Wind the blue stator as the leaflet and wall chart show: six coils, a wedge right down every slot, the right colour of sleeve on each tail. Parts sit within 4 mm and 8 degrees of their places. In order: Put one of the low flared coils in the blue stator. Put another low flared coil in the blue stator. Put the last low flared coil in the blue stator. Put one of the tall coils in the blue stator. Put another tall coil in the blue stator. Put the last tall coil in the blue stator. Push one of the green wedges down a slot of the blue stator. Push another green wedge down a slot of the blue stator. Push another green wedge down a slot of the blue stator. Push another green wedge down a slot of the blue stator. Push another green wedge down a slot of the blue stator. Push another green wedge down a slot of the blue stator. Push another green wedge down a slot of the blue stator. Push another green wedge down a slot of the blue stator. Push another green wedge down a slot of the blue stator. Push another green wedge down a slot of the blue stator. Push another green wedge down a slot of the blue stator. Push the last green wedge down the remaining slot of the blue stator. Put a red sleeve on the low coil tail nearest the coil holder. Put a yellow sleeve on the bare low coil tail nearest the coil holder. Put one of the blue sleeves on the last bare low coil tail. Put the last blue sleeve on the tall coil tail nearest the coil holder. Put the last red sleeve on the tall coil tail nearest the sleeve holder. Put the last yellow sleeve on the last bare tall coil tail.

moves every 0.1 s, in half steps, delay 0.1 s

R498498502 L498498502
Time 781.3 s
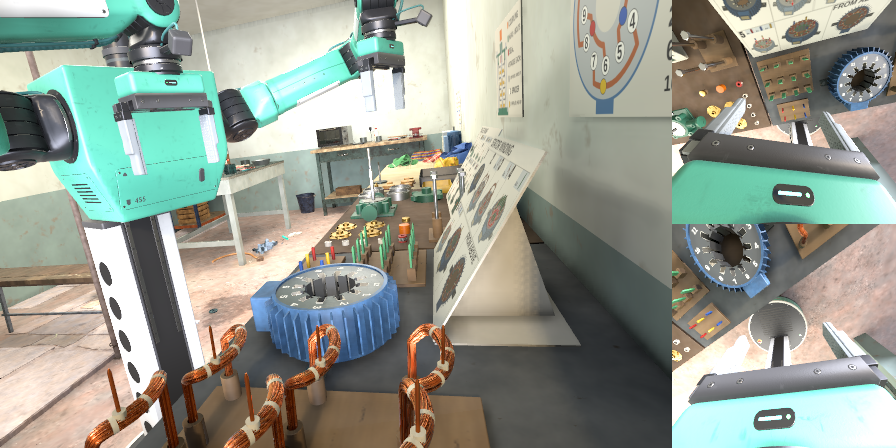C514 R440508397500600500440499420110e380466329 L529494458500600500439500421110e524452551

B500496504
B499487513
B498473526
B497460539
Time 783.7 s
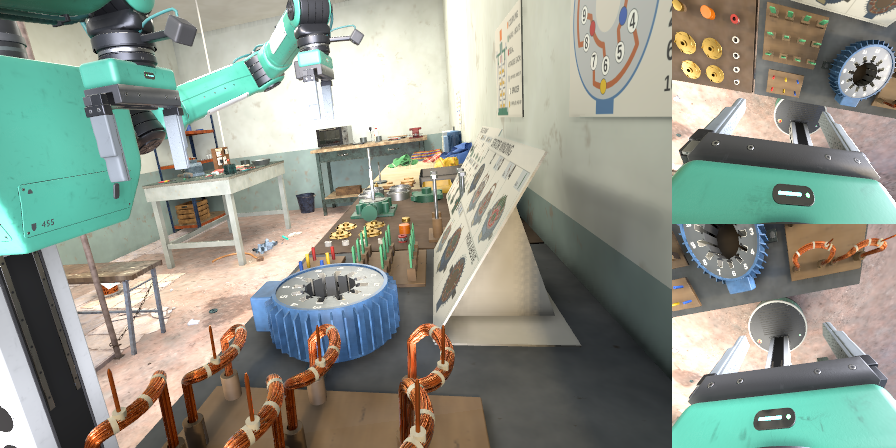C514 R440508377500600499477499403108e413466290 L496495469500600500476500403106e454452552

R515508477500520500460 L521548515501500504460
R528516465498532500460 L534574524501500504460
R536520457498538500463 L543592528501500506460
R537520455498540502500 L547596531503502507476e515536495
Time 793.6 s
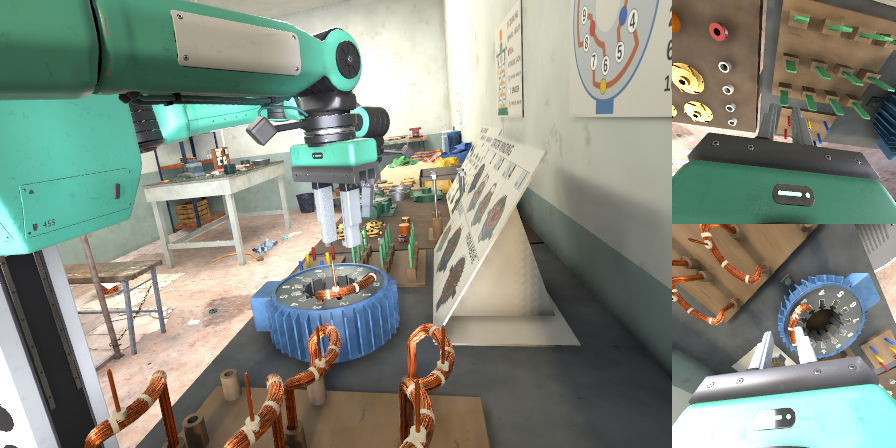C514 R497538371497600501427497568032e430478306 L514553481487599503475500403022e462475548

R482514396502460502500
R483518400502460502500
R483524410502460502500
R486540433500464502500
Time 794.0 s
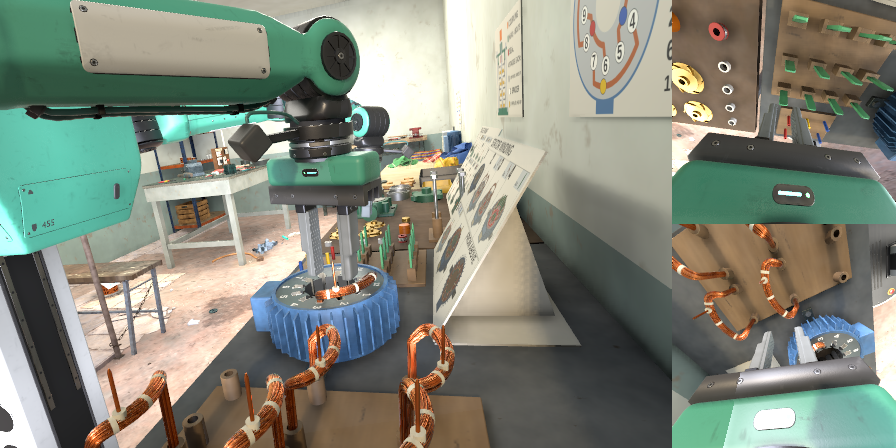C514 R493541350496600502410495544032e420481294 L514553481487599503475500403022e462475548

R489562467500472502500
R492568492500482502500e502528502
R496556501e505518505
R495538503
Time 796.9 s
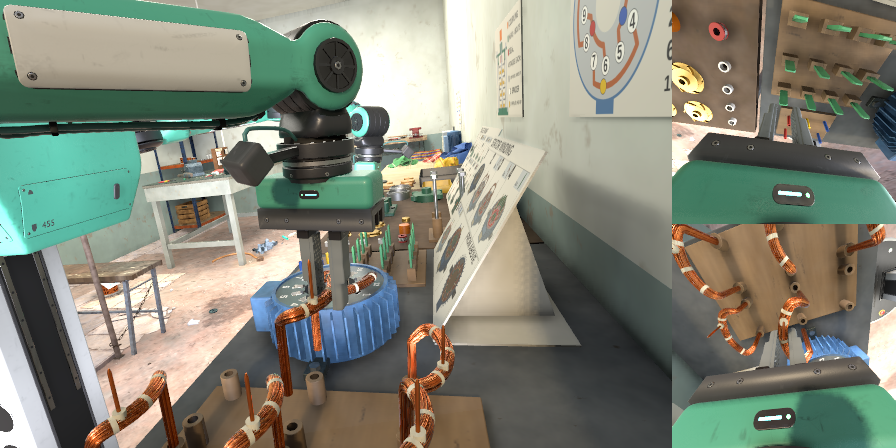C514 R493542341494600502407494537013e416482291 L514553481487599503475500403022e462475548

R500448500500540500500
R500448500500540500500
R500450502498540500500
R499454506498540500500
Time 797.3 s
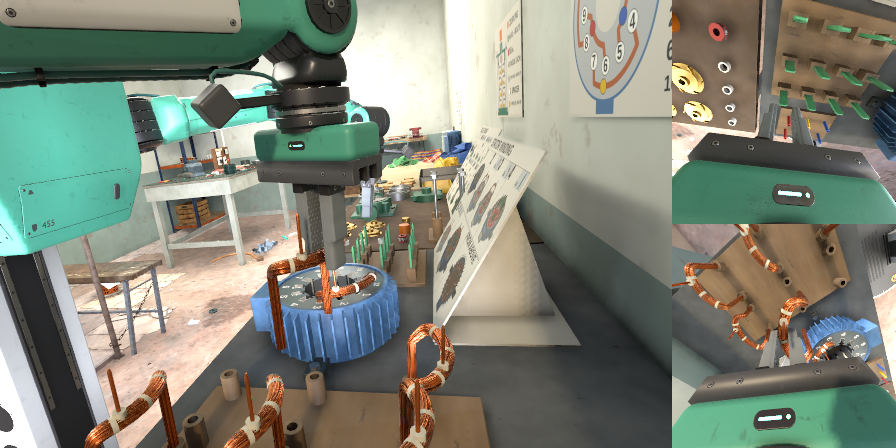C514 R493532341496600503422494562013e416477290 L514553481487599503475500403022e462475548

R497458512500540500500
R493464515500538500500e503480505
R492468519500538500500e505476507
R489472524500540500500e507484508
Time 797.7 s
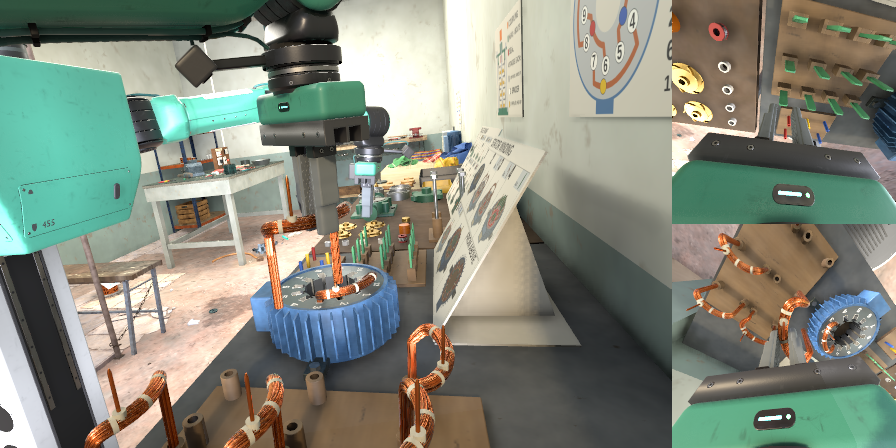C514 R493523344497600504446495584013e416472291 L514553481487599503475500403022e462475548

R488476528500540500500e507488508
R486480534498540500500e507488508
R484486537498540500500
R481488541500540500500
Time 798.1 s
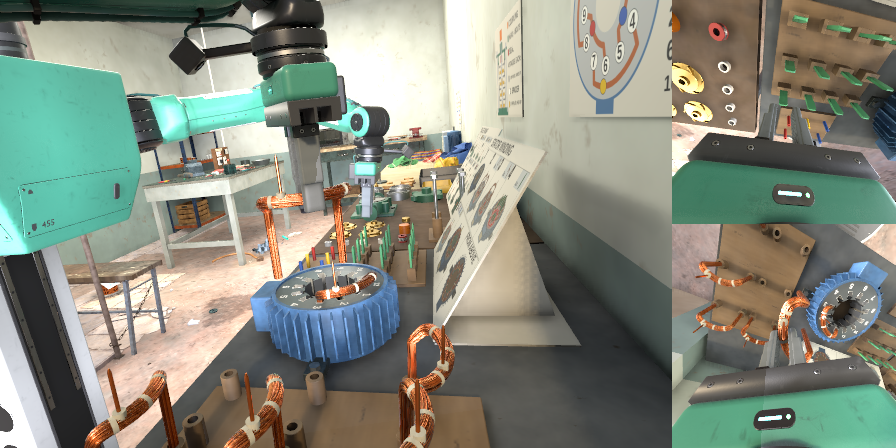C514 R491520350498600503470496595013e416469292 L514553481487599503475500403022e462475548

R478492542500540500500
R478494544500540500500
R478494544500540500500
R478494546500540500500
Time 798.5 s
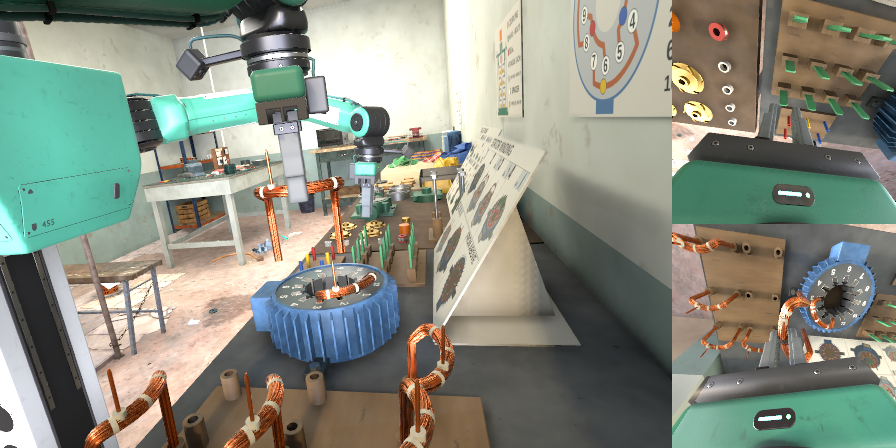C514 R487519359500600503499497600013e418468294 L514553481487599503475500403022e462475548

R478494546500540500500
R478494544500540500500
R478494544500540502500
R478494544500540502500
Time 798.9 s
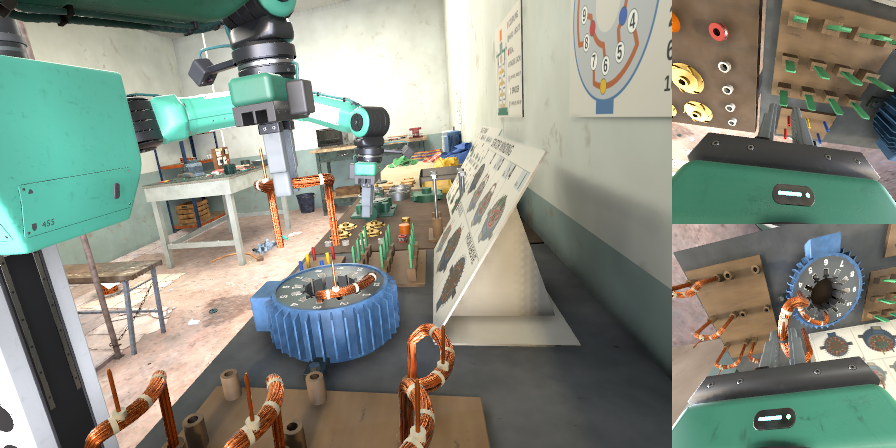C514 R483518369501600503528497596013e420466296 L514553481487599503475500403022e462475548

R478494546500540500500
R478494546500540500500
R478496544500540500500
R478496544500538502500
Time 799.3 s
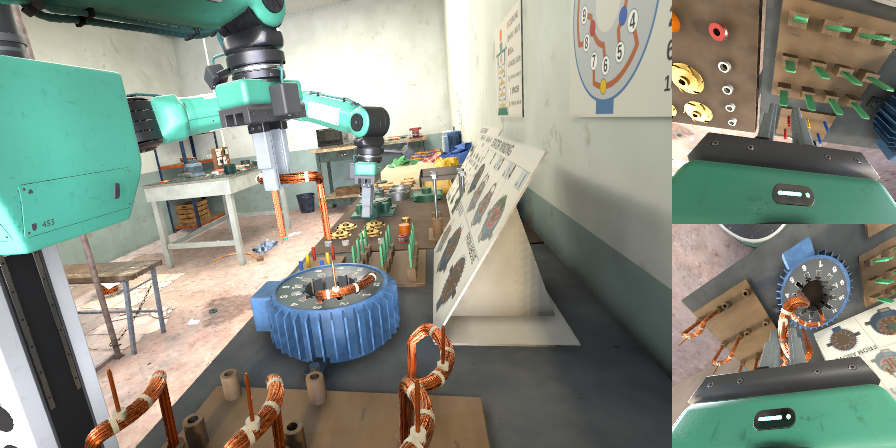C514 R478518378501600502554498584013e424464300 L514553481487599503475500403022e462475548

R478494544500540502500e518478529
R478494544500540500500e518480529
R476492544500540500500
R478496542500540500500
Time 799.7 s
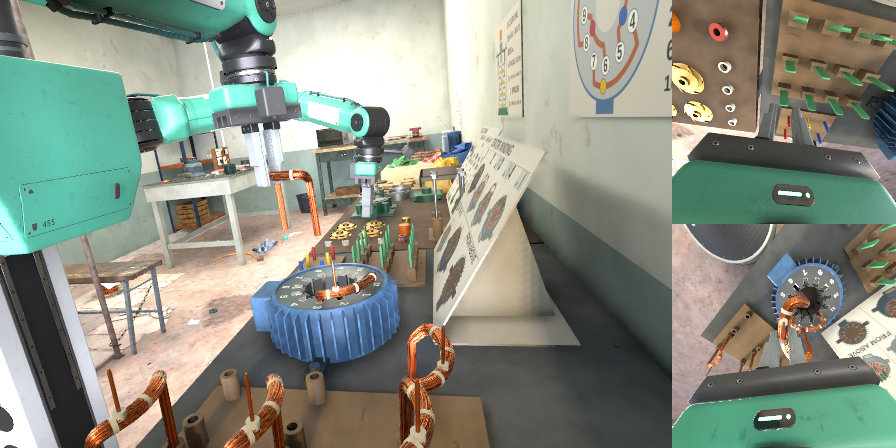C514 R474517388501600501576499565013e427460305 L515553481487599503475500403022e462475548

R481502539500540500500
R483510533500540502500
R485518523500538502500
R489528514500540500500
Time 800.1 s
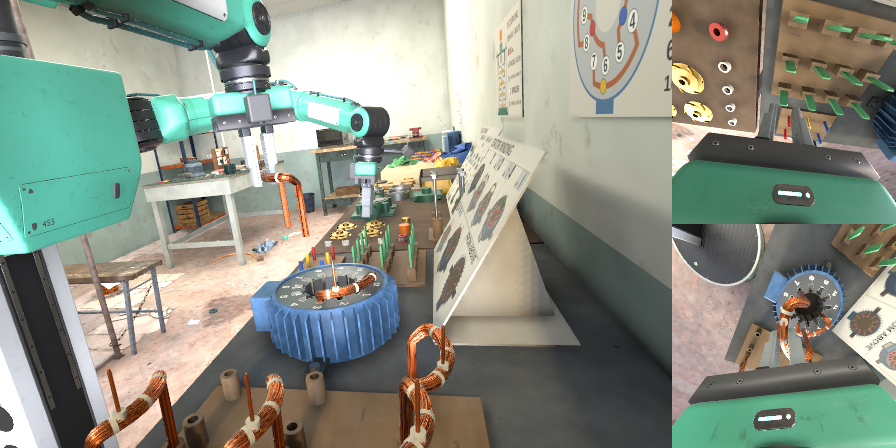C514 R471519396500600500592500540013e431458311 L515553481487599503475500403022e462475548

R494536507500540500500
R496544501500538500500
R496552499500536500500
R496552499502528500500
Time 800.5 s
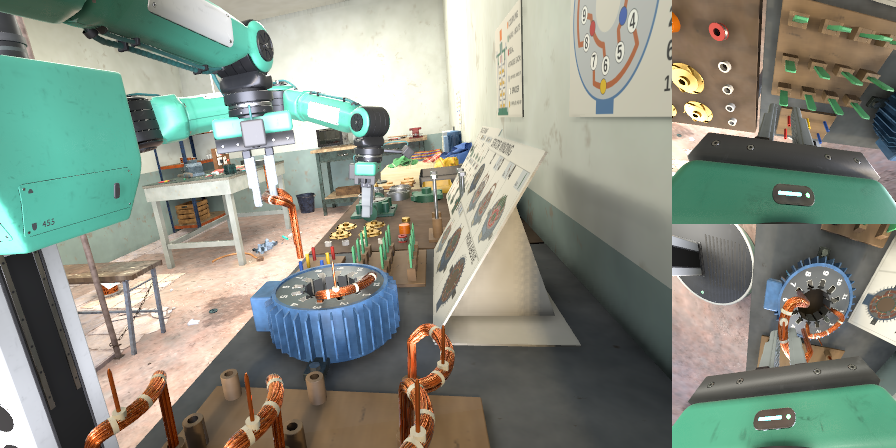C514 R470527397500600499599500512013e433460313 L514553481487599503475500403022e462475548

R498546500502514500500
R498536500500504500500
R496524499
R498512500
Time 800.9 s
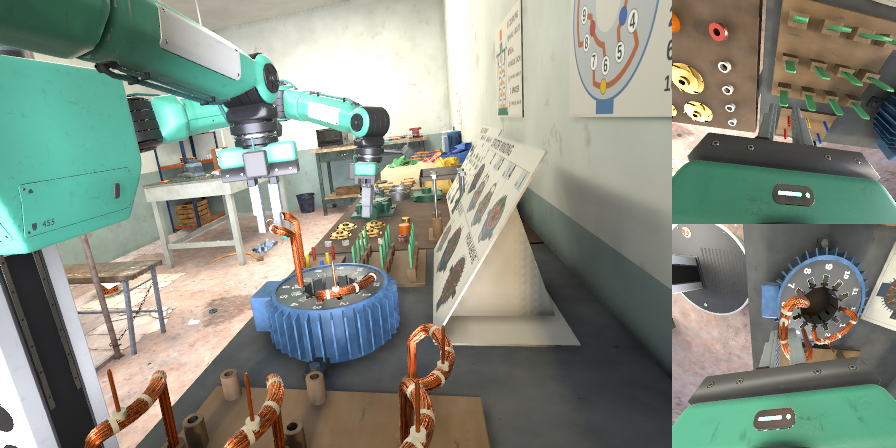C514 R470537397499600500600501503013e434465313 L515553481487599503475500403022e462475548

hold
R497500497
hold
hold
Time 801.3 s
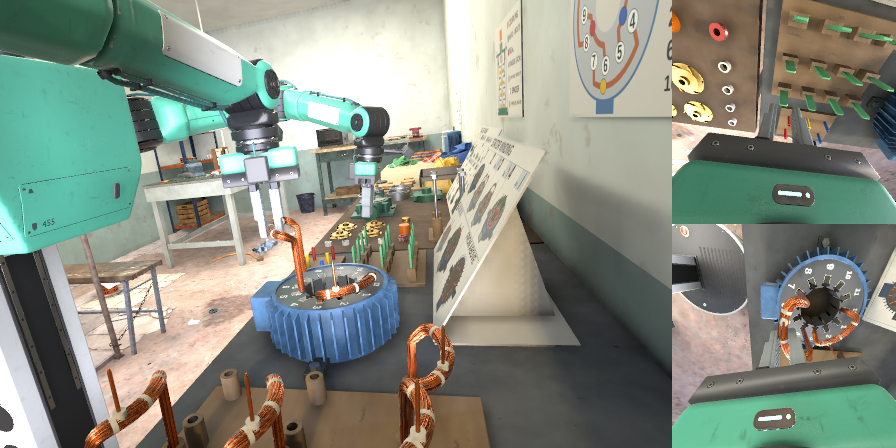C514 R470538397499600500600501503013e434466313 L514553481487599503475500403022e462475548

hold
R500504500
R502510500500502500500
R500518500
R498524498
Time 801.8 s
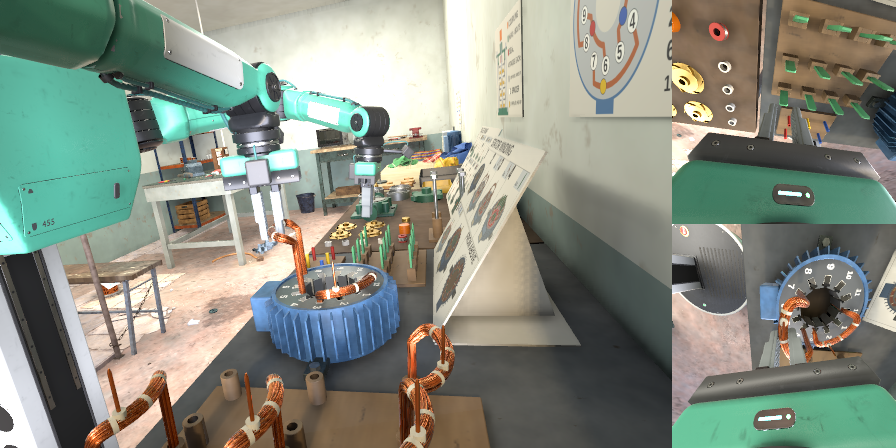C514 R470540397499600500600501502013e435467313 L514553481487599503475500403022e462475548

R498540498e507514508
R498554498e508524508
R498566500
R498568498
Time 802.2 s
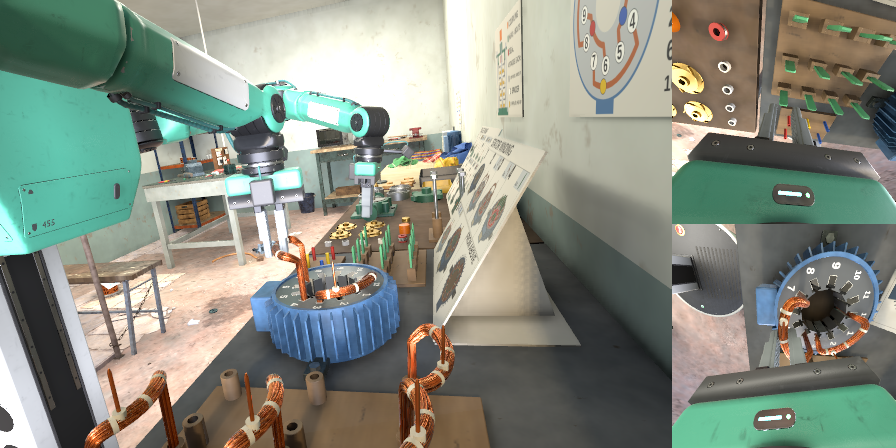C514 R471548397499600500600501502013e436470314 L514553481487599503475500403022e462475548

R497554497
R496532499
R496512499
hold
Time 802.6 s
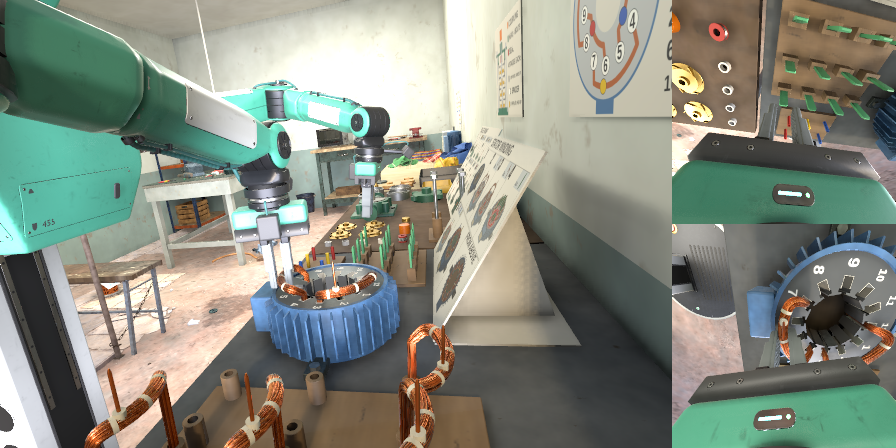C514 R470560397499600500600501502013e437477315 L515553481487599503475500403022e462475548

hold
hold
R498500500498500500519
hold
hold
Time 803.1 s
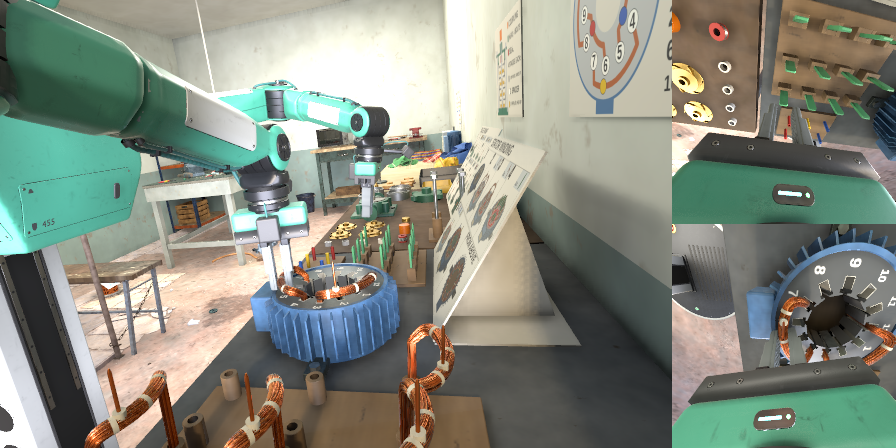C514 R470560397499600500600501502013e437477315 L514553481487599503475500403022e462475548

R498500498
hold
hold
R496492499
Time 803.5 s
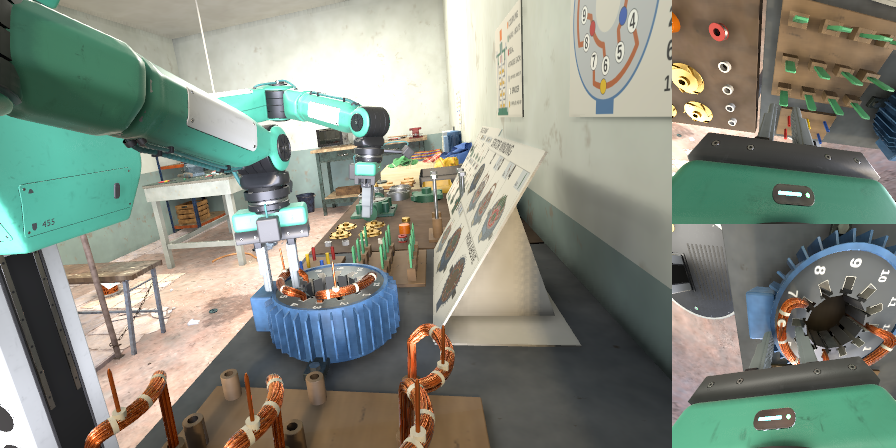C514 R471560397499600499600501502032e437477315 L515553481487599503475500403022e462475548

R496482499
R498458498502502500500
R498424498
R509414486500504500500
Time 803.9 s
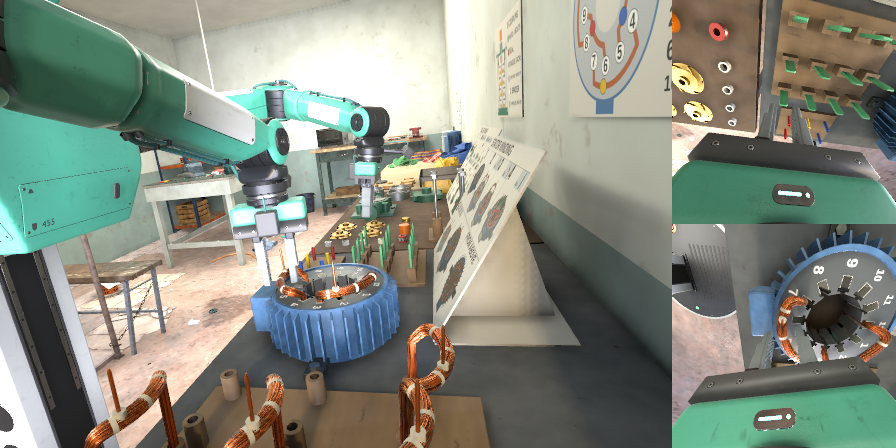C514 R471554397499600500600501501032e436473314 L515553481487599503475500403022e462475548

R529432459500506502500
R550464431500508502500
R562486415502510502500
R568496406502510502500e481506473
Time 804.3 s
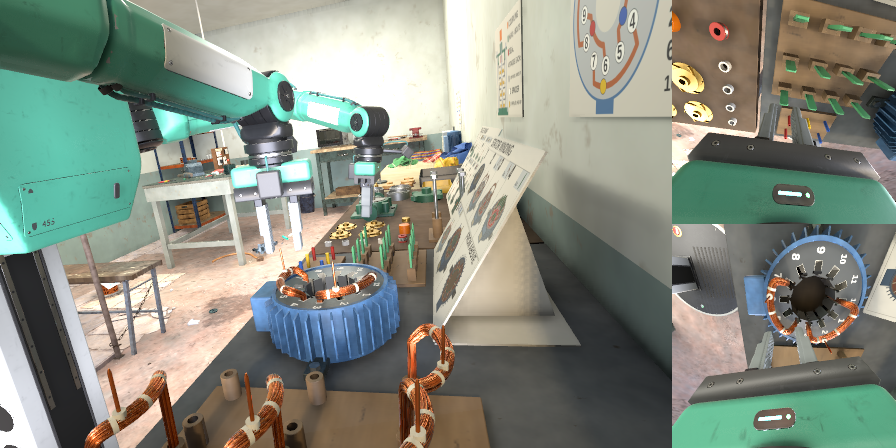C514 R476543390499600499600501498032e433469310 L514553481487599503475500403022e462475548

R569500409500508502500e486506481
R569498409500508502500e489508485
R569500409500508502500
R570498407500510500500
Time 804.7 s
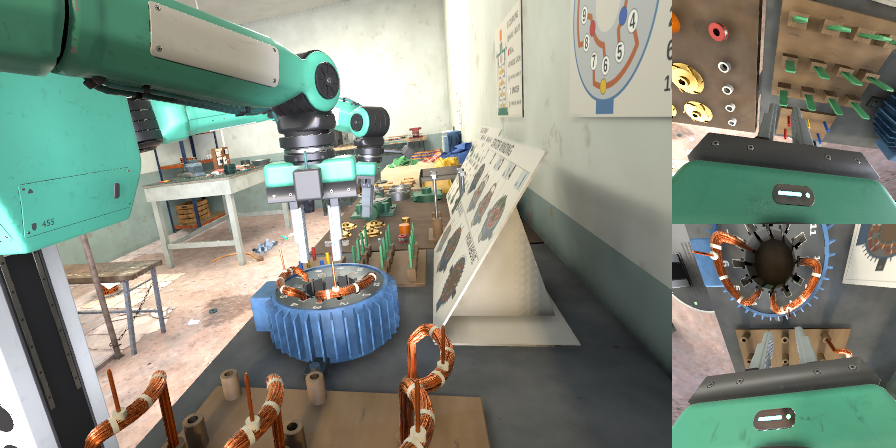C514 R491543371496600500600504491032e429470305 L514553481487599503475500403022e462475548

R570498407500510500500
R570498407500508500500
R569500409500508502500
R566504414500510502500
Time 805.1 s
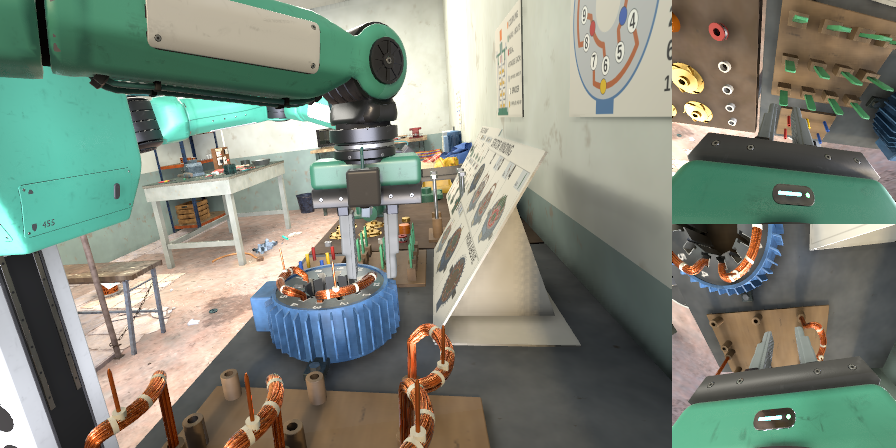C514 R507542351495600501599505485032e429473304 L514553481487599503475500403022e462475548

R563512420498510500500
R544530438498508500500
R517556471
R499566494500504500500
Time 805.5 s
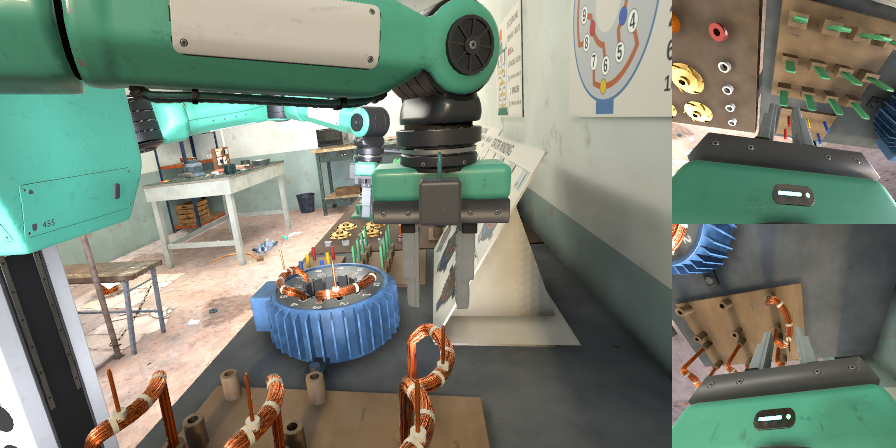C514 R519546335493600502597507478032e433477309 L515553481487599503475500403022e462475548

R493558503
R496540501498500498500
R496526501
R496514501
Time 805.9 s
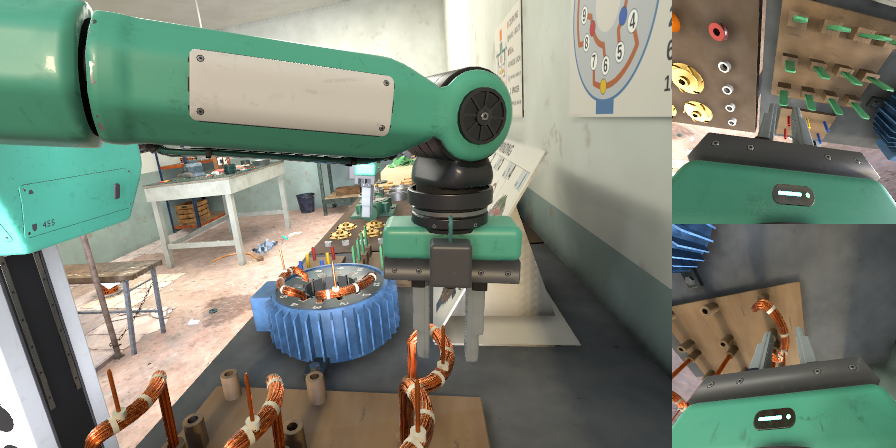C514 R519558334493600501597507477032e434483310 L514553481487599503475500403022e462475548

R496506499
R498500500
hold
hold
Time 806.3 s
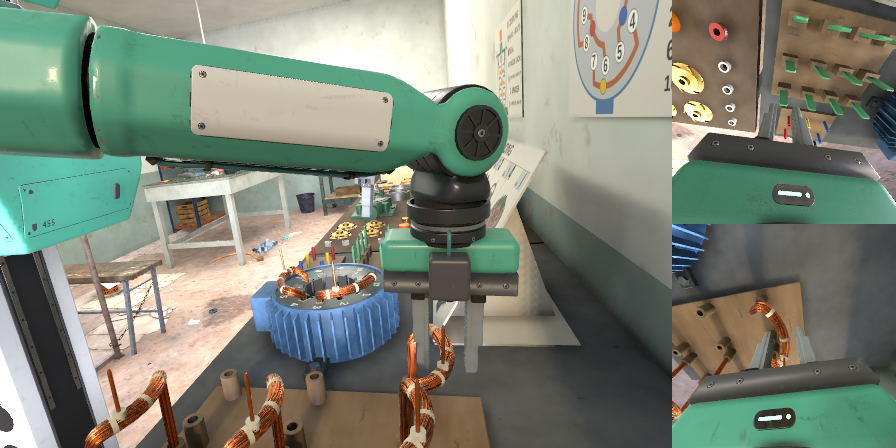C514 R519560334494600501597506477032e434485310 L514553481487599503475500403022e462475548

hold
R498498500500500500468
hold
hold
hold
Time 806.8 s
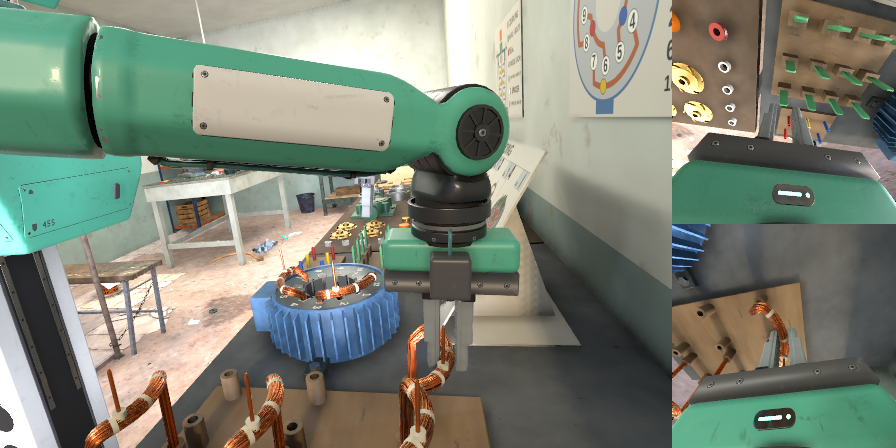C514 R519560334494600501597506477013e434485310 L514553481487599503475500403022e462475548

hold
R496498499
R496496499
R498494500
R498474500
R500442498
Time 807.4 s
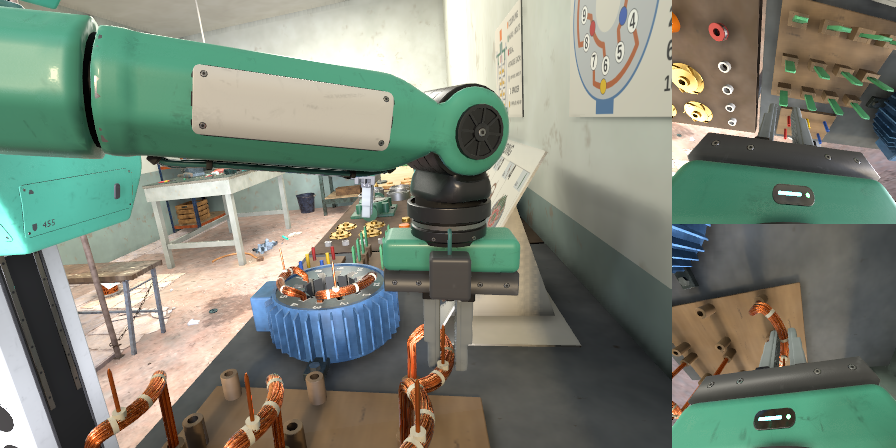C514 R519559334494600501597506477013e434484310 L515553481487599503475500403022e462475548

R502412502500494500500
R502396511500482498500
R494406536500472498500
R481430569500466498500e505460513
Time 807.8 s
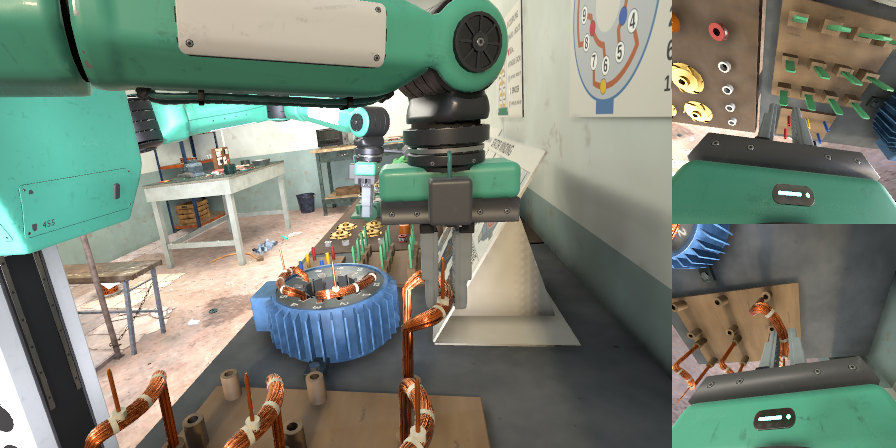C514 R520540337495600501599505488013e433475309 L514553481487599503475500403022e462475548

R471452596500462500500
R467458605500462498500
R467458605500462498500
R467458603500462498500
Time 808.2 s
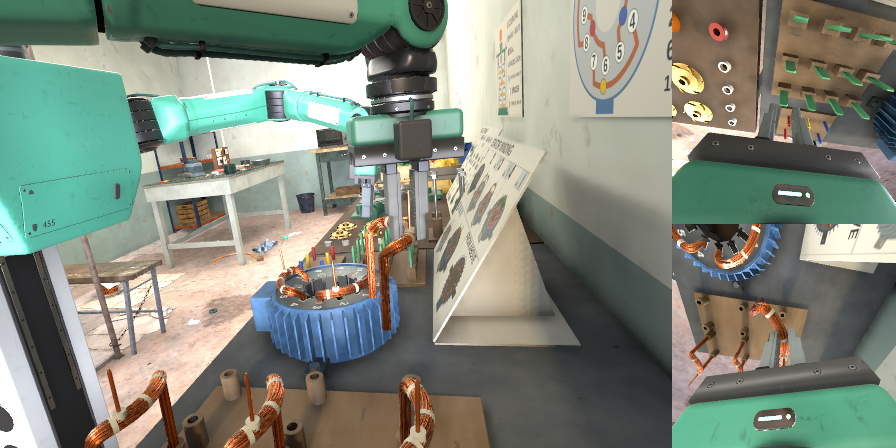C514 R515532355496600499599504512013e434469312 L515553481487599503475500403022e462475548

R469458606502462498500
R468458608502462498500
R467458605500462500500
R467458603500462498500
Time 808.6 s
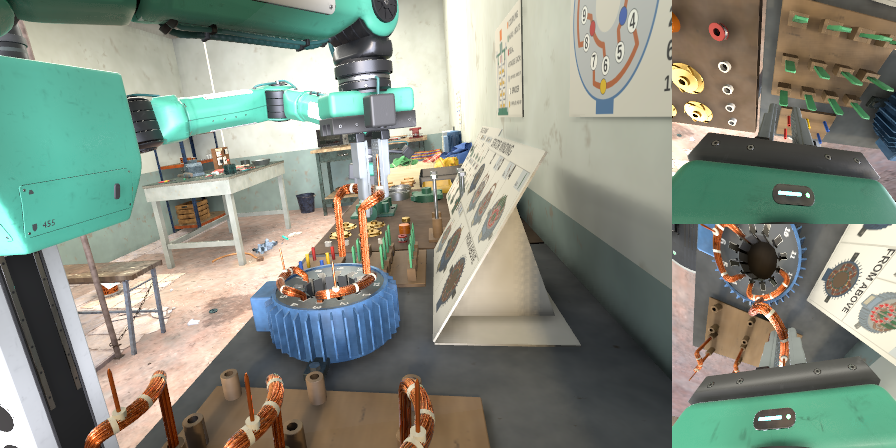C514 R509524378497600499592503539013e437465318 L515553481487599503475500403022e462475548

R467458605502462498500
R467460603502464498500
R468466599502462498500
R469476594502462498500
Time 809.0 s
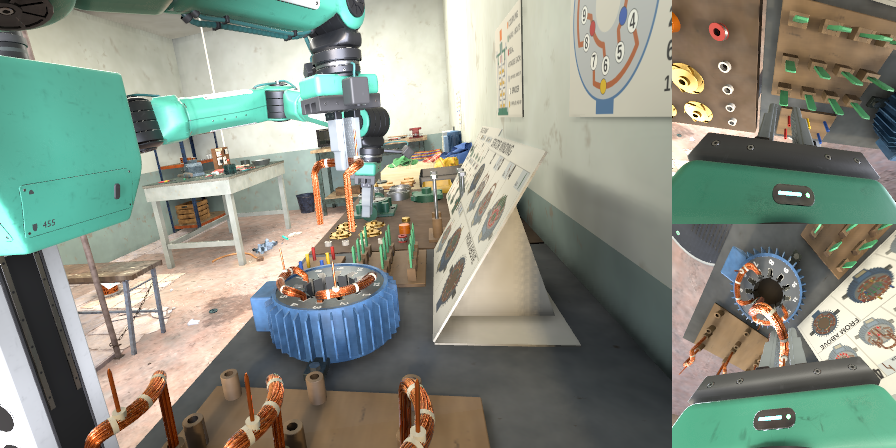C514 R502516400499600499578502562013e441460328 L514553481487599503475500403022e462475548

R475506574502460498500
R483548548502460498500
R491578521502464498500
R497586505502472498500
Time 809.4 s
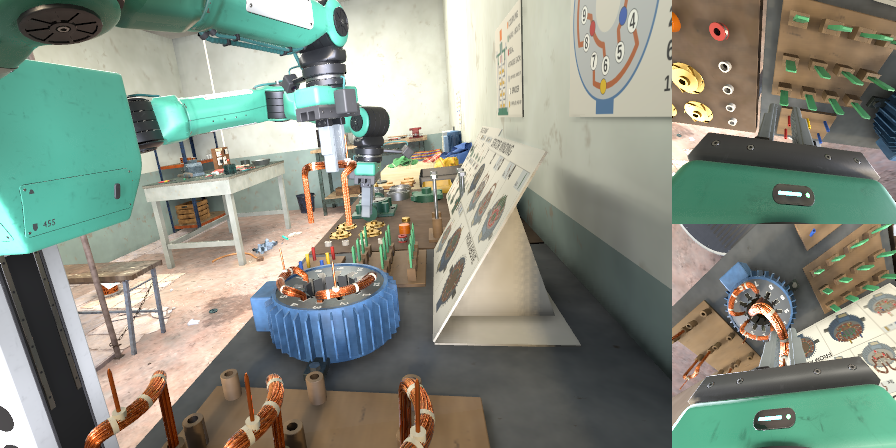C514 R498521414500600500557500582013e445462336 L514553481487599503475500403022e462475548

R498572500500482498500
R497556497500492500500e505526503
R496536499500498500500
R497522497
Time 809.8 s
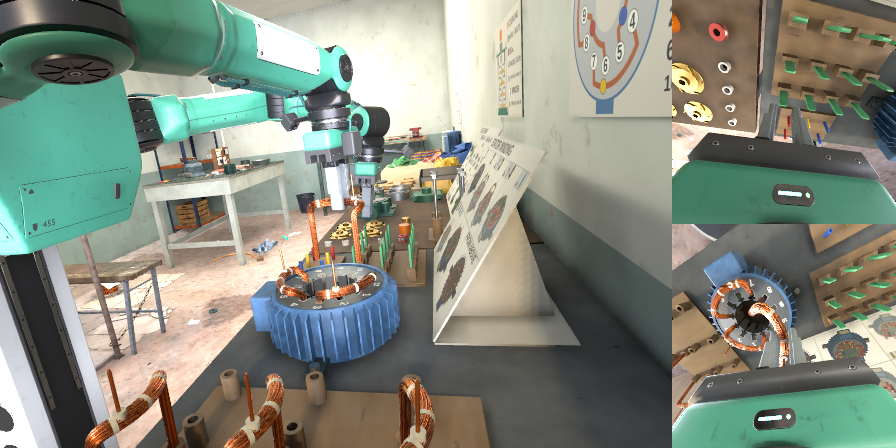C514 R498535414500600500547500588013e447470336 L515553481487599503475500403022e462475548

R497512497
R498504498
hold
R498498500
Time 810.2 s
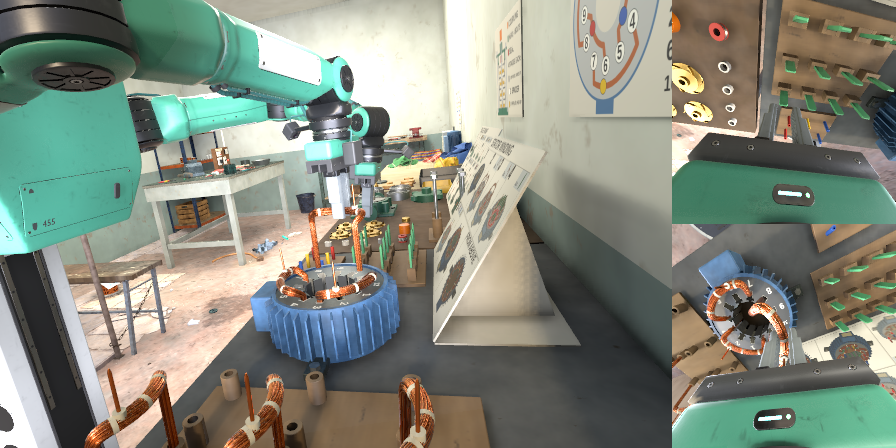C514 R498538414500600500547500588013e447471336 L515553481487599503475500403022e462475548

hold
R497498497
hold
R498500498
R500506498
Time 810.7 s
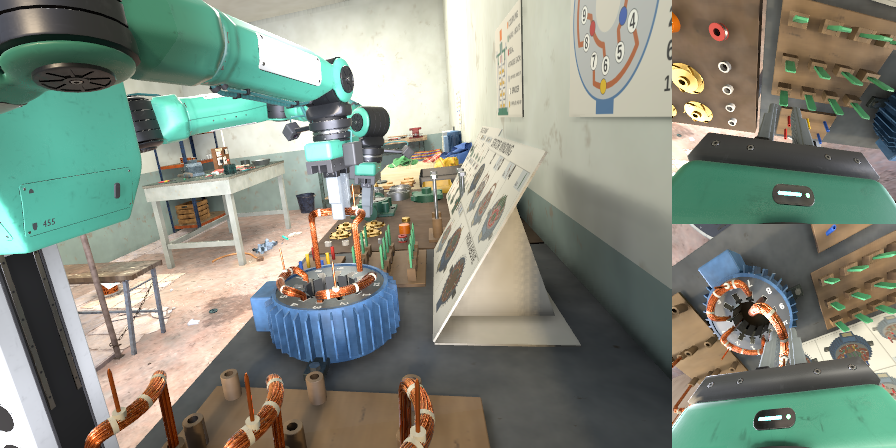C514 R498538414500600500547500588013e447472336 L514553481487599503475500403022e462475548

R500514498
R498520500
R496530499
R496546499500502500500
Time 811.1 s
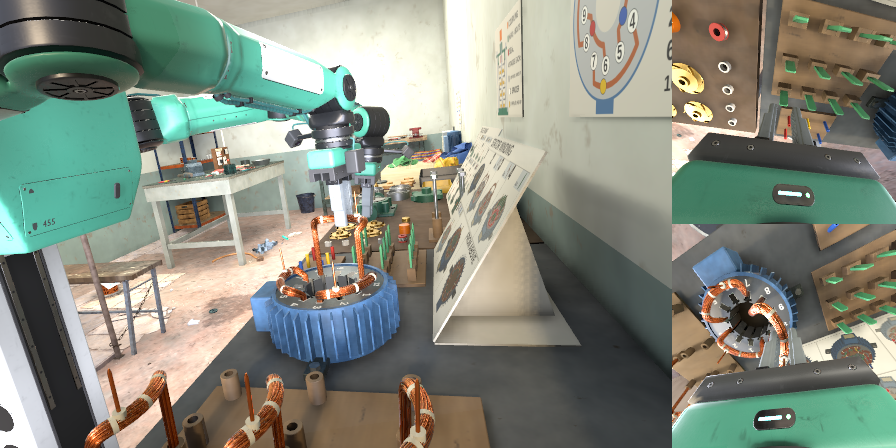C514 R499542414500600500547500588013e447473337 L515553481487599503475500403022e462475548

R496560499
R498570500
R496562499
R496542499
